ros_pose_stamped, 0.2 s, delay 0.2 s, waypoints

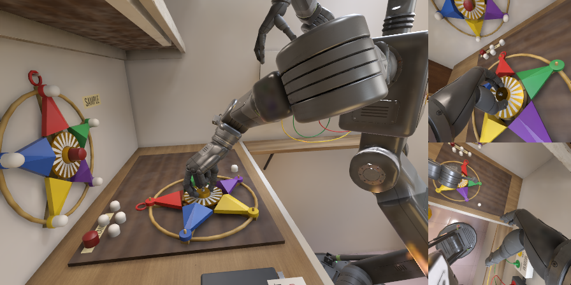R 270 155 1271, -33 -24 -91, 78 48 -40, 96, tips 15 -12 123, 21 106 124, 4 106 125, -13 107 122, -28 104 102. L 279 506 909, 0 0 -100, -36 -93 0, 29, tips 15 -23 124, 24 -67 125, 6 -68 125, -10 -43 56, -22 -42 51. Base. Camera -117 823 1211, 69 -65 -31, -69 -72 -4
right_pose: {position: {x: 0.2698, y: 0.1548, z: 1.2713}, orientation: {x: -0.473, y: -0.856, z: 0.188, w: 0.087}}
right_gripper: {position: 0.0960}
right_thumb: {thumb_x: 0.0150, thumb_y: -0.0120, thumb_z: 0.1231}
right_index: {index_x: 0.0211, index_y: 0.1056, index_z: 0.1242}
right_middle: {middle_x: 0.0040, middle_y: 0.1063, middle_z: 0.1253}
right_ring: {ring_x: -0.0125, ring_y: 0.1067, ring_z: 0.1216}
right_little: {little_x: -0.0281, little_y: 0.1044, little_z: 0.1022}
left_pose: {position: {x: 0.2787, y: 0.5057, z: 0.9088}, orientation: {x: -0.983, y: 0.182, z: -0.002, w: 0.001}}
left_gripper: {position: 0.0293}
left_thumb: {thumb_x: 0.0149, thumb_y: -0.0232, thumb_z: 0.1241}
left_index: {index_x: 0.0235, index_y: -0.0673, index_z: 0.1254}
left_middle: {middle_x: 0.0059, middle_y: -0.0676, middle_z: 0.1251}
left_ring: {ring_x: -0.0104, ring_y: -0.0431, ring_z: 0.0561}
left_little: {little_x: -0.0220, little_y: -0.0421, little_z: 0.0509}
base: {forward: 0.0000, left: 0.0000, turn_left: 0.000}

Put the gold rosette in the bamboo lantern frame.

right_pose: {position: {x: 0.2696, y: 0.1547, z: 1.2713}, orientation: {x: -0.473, y: -0.857, z: 0.186, w: 0.088}}
left_pose: {position: {x: 0.2792, y: 0.5064, z: 0.9112}, orientation: {x: -0.984, y: 0.179, z: -0.001, w: 0.001}}
left_gripper: {position: 0.0159}
left_thumb: {thumb_x: 0.0148, thumb_y: -0.0246, thumb_z: 0.1236}
left_index: {index_x: 0.0236, index_y: -0.0669, index_z: 0.1249}
left_middle: {middle_x: 0.0060, middle_y: -0.0671, middle_z: 0.1246}
left_ring: {ring_x: -0.0105, ring_y: -0.0434, ring_z: 0.0559}
left_little: {little_x: -0.0214, little_y: -0.0416, little_z: 0.0509}
base: {forward: 0.0000, left: -0.0001, turn_left: 0.000}
